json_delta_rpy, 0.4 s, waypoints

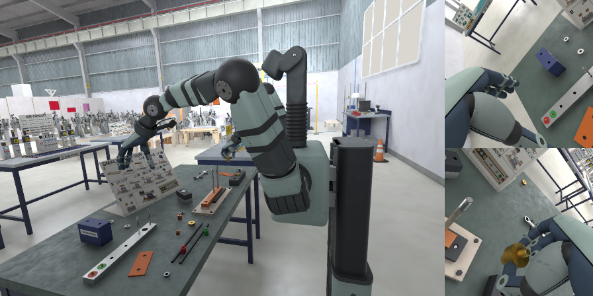R 438 -468 197, 0 0 -100, 97 -24 0, 14, tips 15 21 91, 14 56 92, 6 38 52, -8 36 46. L 522 195 340, 0 0 -100, -100 0 0, 81, tips 13 10 103, 18 -89 104, 3 -89 105, -11 -90 102. Base. Camera 39 776 518, 32 -93 -19, -95 -32 -6

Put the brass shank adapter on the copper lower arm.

{"right": {"position": {"x": 0.2, "y": -1.0, "z": -0.4}, "grip": 0.00, "thumb": {"thumb_x": -1.0, "thumb_y": 9.0, "thumb_z": -3.0}, "index": {"index_x": 2.4, "index_y": -10.3, "index_z": -4.7}, "middle": {"middle_x": 0.0, "middle_y": -0.5, "middle_z": 0.3}, "ring": {"ring_x": 0.0, "ring_y": -0.4, "ring_z": 0.3}}, "left": {"position": {"x": 0.4, "y": -1.1, "z": 0.0}, "rotation": {"roll": 0.1, "pitch": 0.0, "yaw": 0.0}}, "base": {"forward": -0.8, "left": 114.6, "turn_left": 0.1}}
